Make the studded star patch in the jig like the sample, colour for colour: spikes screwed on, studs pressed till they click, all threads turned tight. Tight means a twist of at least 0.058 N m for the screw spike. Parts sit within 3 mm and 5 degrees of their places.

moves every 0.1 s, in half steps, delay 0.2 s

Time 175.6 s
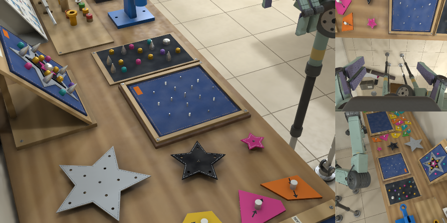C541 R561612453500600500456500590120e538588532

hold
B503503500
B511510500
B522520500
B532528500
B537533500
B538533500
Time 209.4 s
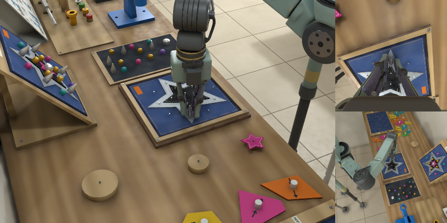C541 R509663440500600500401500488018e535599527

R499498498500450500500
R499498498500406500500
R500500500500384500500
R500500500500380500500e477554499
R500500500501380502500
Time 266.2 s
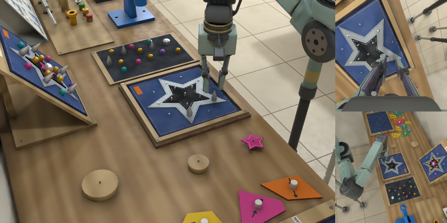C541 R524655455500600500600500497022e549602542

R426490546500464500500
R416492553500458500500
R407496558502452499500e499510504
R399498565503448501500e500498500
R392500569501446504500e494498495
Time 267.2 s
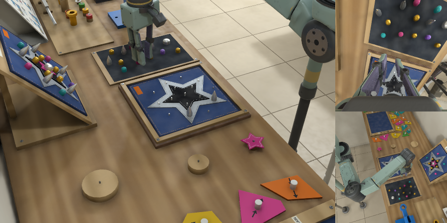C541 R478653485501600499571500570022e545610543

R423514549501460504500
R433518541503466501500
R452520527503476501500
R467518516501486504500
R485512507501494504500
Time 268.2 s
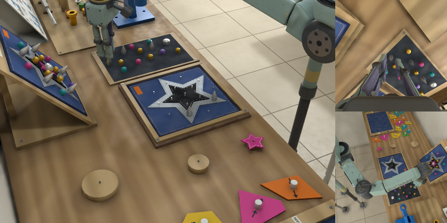C541 R454658500500600500536500593022e535617536

R498532501
R501526502
R500520500
R500514500
R500508500
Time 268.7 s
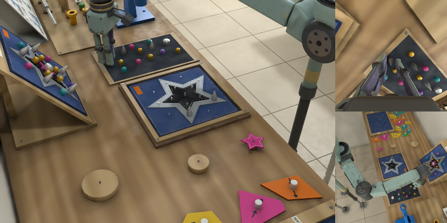C541 R454665500500600500536500593022e535620537

R500502500
hold
R500500500500500500486
R500500500
hold
hold
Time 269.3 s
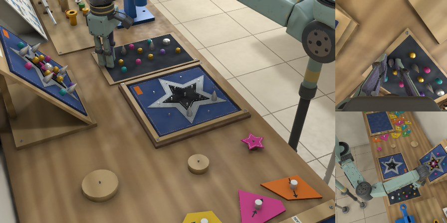C541 R454666500500600500536500593019e535621537

hold
hold
hold
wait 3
R500482500
R501464497500498500500
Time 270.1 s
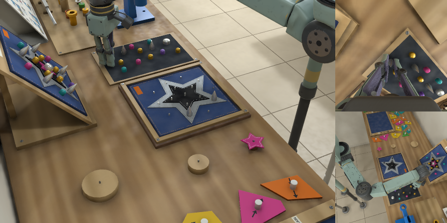C541 R454666500500600500536500593012e535621537

R510460484500488500500
R524470470500476500500
R540476446500458500500e513466502
R556480424499442498500e513464500
R571486405499428498500
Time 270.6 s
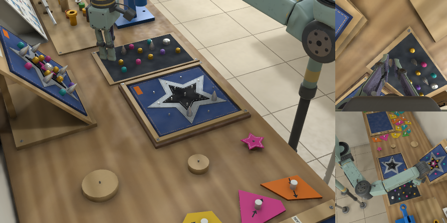C541 R455660498500600500531500595012e535617536

R578492394499420498500
R582498391499416498500
R582502391499416498500
R575508397499422498500
R563512414497434499500
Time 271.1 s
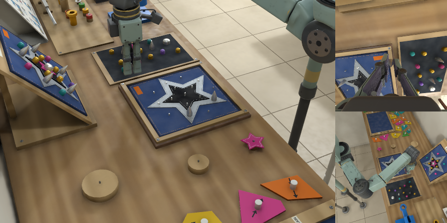C541 R473656475500600501471499596012e536613536

R546516438497450499500
R531518457499466498500
R516512478499484498500
hold
hold
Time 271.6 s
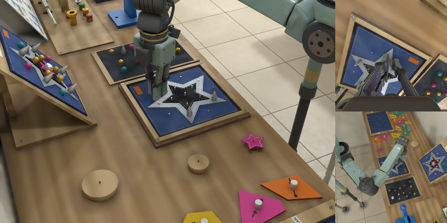C541 R490659451500600500420500560012e530616530

R498500501
hold
hold
R500508500500498500500
R500514500
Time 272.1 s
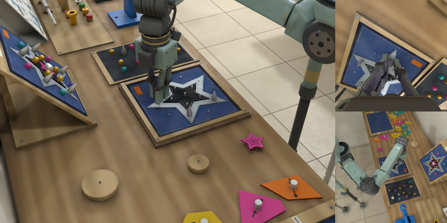C541 R490660450500600500419500559012e530617530

R499514498501498502500
R498508501
R500506500
R500506500499508498500
R500504500500550500500
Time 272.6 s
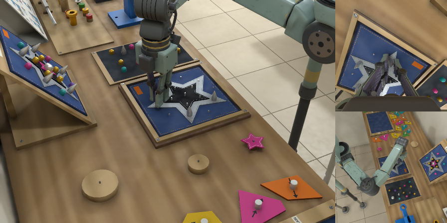C541 R490662450500600500418500557012e530618530

R500502500500594500500
R500502500500614500500e513464502
R500502500500620500500
R500502500500622500500
R500502500500620500500
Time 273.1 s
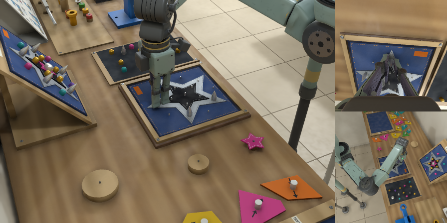C541 R490663450500600500462500592012e531614530

R500502500500620500500
R500502500500620500500e506482498
R500502500500618500500e502492499
R499502498500622500500e498502501
R499502498500620500500e498504501
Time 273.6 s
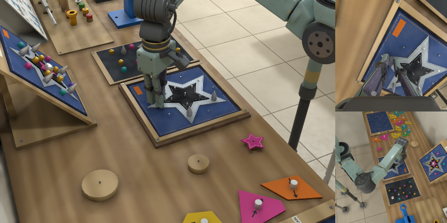C541 R490663451500600500558500582012e534605530

R499502498500620500500e502496499
R499500498500620500500e500502500
R499500498500620500500
R499500498500622500500e498504501
R498500501500622500500e498504501
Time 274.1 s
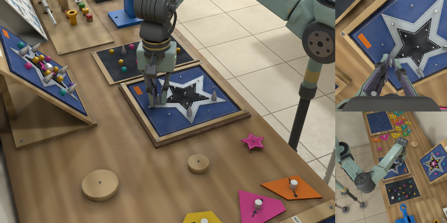C541 R491663450500600500597500474012e534605530

R498500501500620500500e496510501
R498500501500620500500e502496499
R500500500500620500500e500502500
R500500500500620500500e500500500
R500500500500622500500e500498500
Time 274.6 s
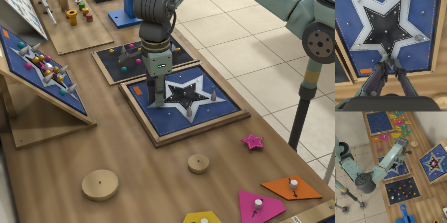C541 R490663450500600500518500402012e534605530

R500500500500620500500e499498498
R500500500500620500500e497504499
R500500500500620500500e498504501
R500500500500620500500
R500500500500614500500
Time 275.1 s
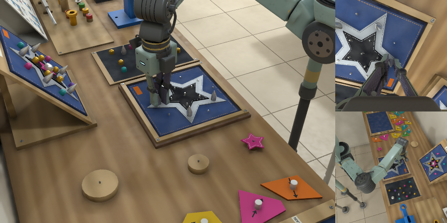C541 R490663450500600500420500440012e534605530

R500500500500572500500e507480496
hold
hold
R500500500499500498500
hold
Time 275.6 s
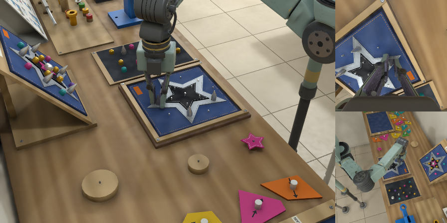C541 R490663450500600500401500512012e535601529

hold
R500500500500500500510
R500500500500500500506
hold
hold
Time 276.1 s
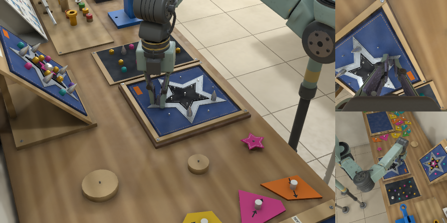C541 R490663450500600500401500512014e535601529

R500500500500492500500
R500498500500450500500
R500496500500406500500
R500496500500386500500
R500498500500380500500
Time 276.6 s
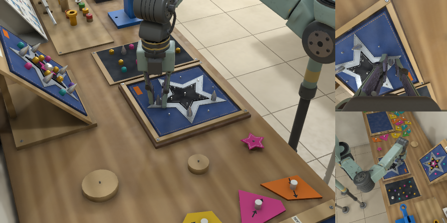C541 R490663450500600500400500496018e535603529

R500500500500380500500e486542502
R499502498500378500500
R501502497500382500500
R502500499501382502500
R503500501501380502500e498508501
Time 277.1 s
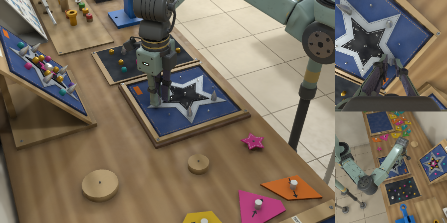C541 R490663450500600500457500410018e531613530

R500500500500378500500e500498500
R500500500500378500500
R500500500500382500500e499498498
R500500500500380500500e503496501
R501500502500380500500
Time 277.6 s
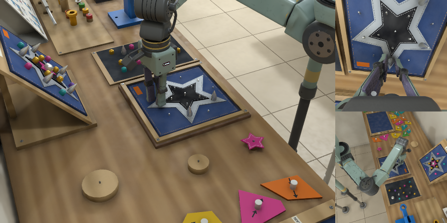C541 R491663450500600500562500422018e530617530

R501500502500380500500e503496501
R500500500500378500500
R500498500500378500500e500498500
R498502501500380500500e503492501
R499502503500380500500
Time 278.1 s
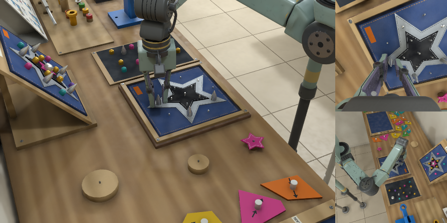C541 R491662450500600500598500521018e530616530

R500500500500382500500e500502500
R499500498500380500500e502494499
R500498500501378502500
R500498500500378500500e500498500
R498500501500378500500e499496498
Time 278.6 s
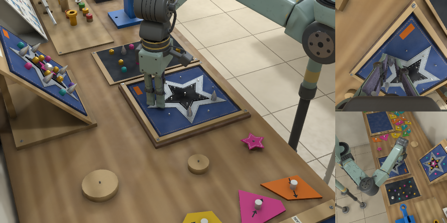C541 R490663450500600500525500597018e530616530

R498500501500382500500
R500500500500388500489
R500502500500430500500
R500500500500472500500
R500500500
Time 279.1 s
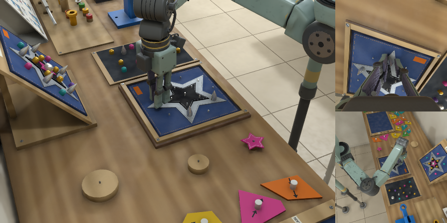C541 R490662451500600500426500567018e529619530

hold
hold
R500500500500508500500
R500500500500550500500
R500500500500594500500
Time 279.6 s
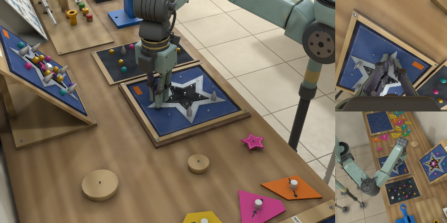C541 R490663450500600500418500557012e529620530

R502500499500616500500
R502500499500620500500e513460500
R500500500500620500500
R500500500500620500500
R500500500500622500500
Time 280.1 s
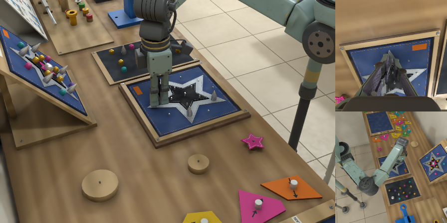C541 R490663450500600500473500596012e531614530

R500500500500620500500
R500500500500622500500e506482498
R500500500500620500500e502494499
R500500500500620500500e501494497
R500500500500618500500e500500500
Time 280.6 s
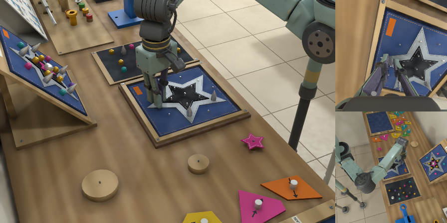C541 R490663450500600500581500558012e534605530

R500500500500622500500e498504501
R499500498500620500500e497504499
R499500498500622500500
R500500500500620500500e500500500
R500500500500620500500
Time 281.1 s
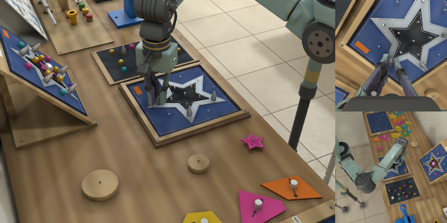C541 R491663450500600500588500453012e534605530

R500500500500620500500e498504501
R500500500500622500500e498504501
R497500499500618500500e494514502
R498500501500620500500
R500500500500622500500e502496499
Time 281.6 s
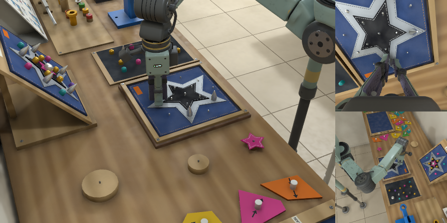C541 R491663450500600500496500400012e534604529

R500500500500622500500e501502502
R500500500500622500500
R498500501500620500500e503496501
R500500500500612500500e501502502
R500502500500570500500
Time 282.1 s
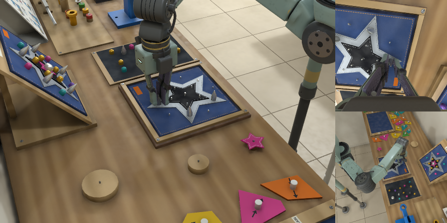C541 R490663450500600500409500459012e534603529

hold
R500500500500504500500
hold
R500500500500500500510
R500500500500500500507
hold
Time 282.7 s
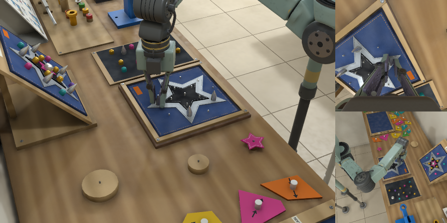C541 R490663450500600500401500512012e534603529

hold
hold
hold
R500500500500492500500
R500500500500450500500
R500500500500406500500
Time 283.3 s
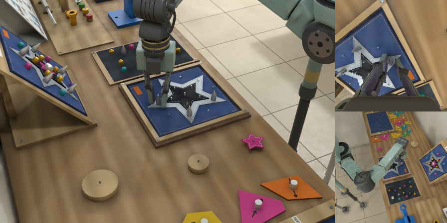C541 R490663450500600500401500512019e534603529

R500500500500384500500
R499500498500380500500
R501500497500378500500e486542502
R502500499500380500500
R500500500500382500500
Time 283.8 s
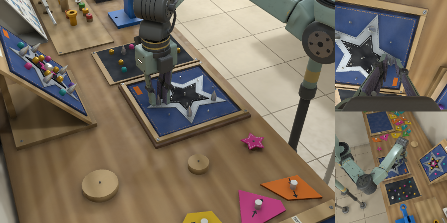C541 R490663450500600500422500437019e532610530

R500500500500378500500e496512499
R500502500500382500500e500498500
R500500500500380500500
R500500500500378500500e501500502
R500500500500382500500e503496501
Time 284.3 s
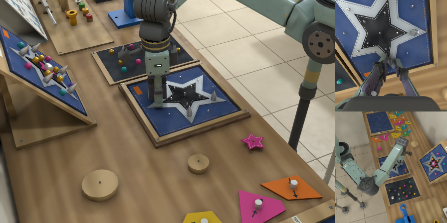C541 R490663450500600500521500402019e530616530

R501500502501382502500
R500500500500380500500e503496503
R500500500500380500500
R501500502500382500500e498510501
R500500500500380500500e503496501
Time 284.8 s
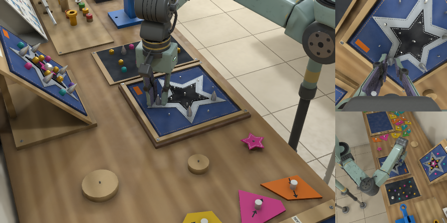C541 R490663450500600500597500477019e530616530

R500500500500378500500
R501500502500378500500e498508501
R500502500500380500500e503492501
R498500501500382500500
R500498500500378500500e502494499
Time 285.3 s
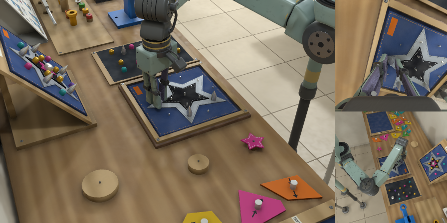C541 R491663450500600500571500570019e530618530

R500500500500380500500e502492499
R498500501501380502500
R499500498500380500500
R500502500500386500489
R500500500500430500500
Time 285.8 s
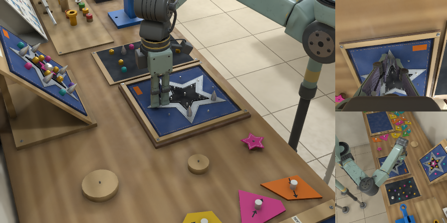C541 R490663451500600500460500592019e530617530

hold
R500500500500496500500
hold
hold
R500500500500508500495
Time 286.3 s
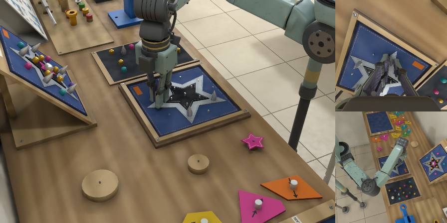C541 R490663450500600500418500557012e529621530

R500500500500550500500
R500500500500594500500
R500500500500614500500
R500500500500618500500e510464499
R500500500500622500500
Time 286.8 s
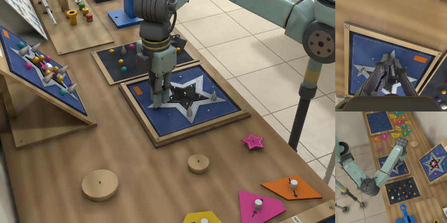C541 R490663450500600500443500582012e529619530

R500500500500622500500
R500500500499618498500
R500502500499620498500
R500502500500622500500
R500500500500622500500e505482496
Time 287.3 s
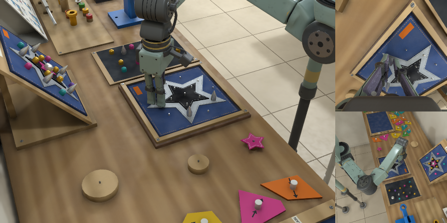C541 R490663450500600500547500588012e532610530

R500502500500620500500
R500502500500622500500e497504499
R500502500500622500500e497504499
R499502498499618498500e497504499
R499502498499622498500e497502499
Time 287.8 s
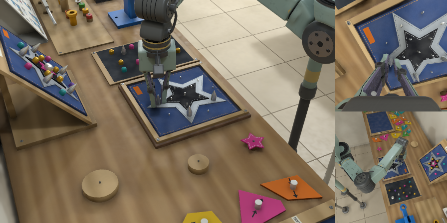C541 R491663450500600500600500495012e534605530

R500502500500622500500e502494499
R500502500500622500500e500500500
R500502500500618500500e498504501
R499502498500618500500e496508501
R500502500500620500500
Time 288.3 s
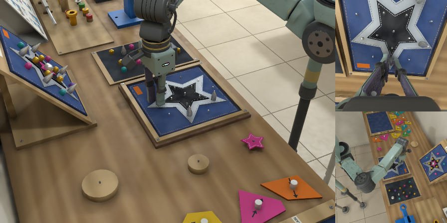C541 R490663450500600500539500408012e534604529

R500502500500620500500e500502500
R500502500500622500500e500502500
R499502498500620500500e496510501
R499502498500620500500e500500500
R500502500498618501500
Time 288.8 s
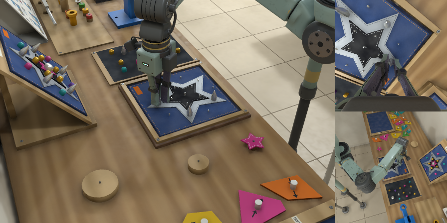C541 R490663450500600500435500424012e534604529

R500502500498612501500
R500502500500572500500
R500502500500524500500
hold
hold
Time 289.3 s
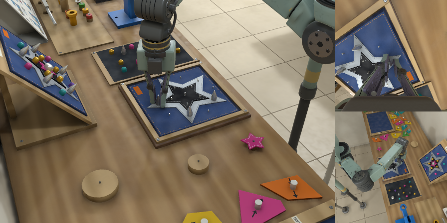C541 R490663450500600500400500508012e536600529

R499502498500500500510
R499502498500500500507
R500502500500498500500
R500500500
R500498500500490500500
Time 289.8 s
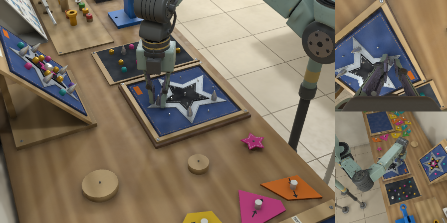C541 R490663450500600500401500513019e536599528

R500498500500450500500e489526504
R500498500500406500500
R499500498500386500500
R499500498500382500500
R500500500500380500500
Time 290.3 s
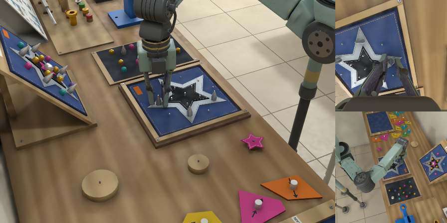C541 R490663450500600500401500487019e534604530

R500500500500382500500
R500502500501378502500
R500502500501378502500
R502500499500380500500
R502500499500378500500e497506499
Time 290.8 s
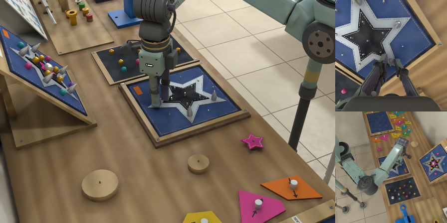C541 R490663450500600500477500403019e531613530

R500500500500378500500
R501500502500380500500e497506499
R500500500500380500500e503494501
R500500500501380502500
R500500500500380500500e501502502
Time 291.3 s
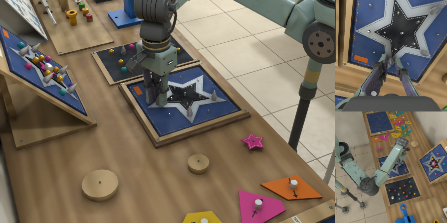C541 R491663450500600500578500437019e530617530

R500500500500378500500e502494499
R499500503500380500500
R500500500500378500500e500500500
R500500500500380500500e502492499
R501500502500380500500
